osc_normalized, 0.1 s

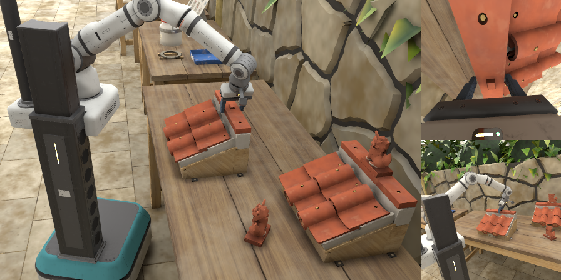R 4 -619 191, 38 15 -91, -36 93 0, 66. Base. Camera -1342 -700 880, 84 10 -53, 14 -99 4

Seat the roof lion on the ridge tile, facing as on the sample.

[0.005, 0.003, 0.068, 0.000, 0.000, 0.000, -0.20, 0.000, 0.000, 0.000]
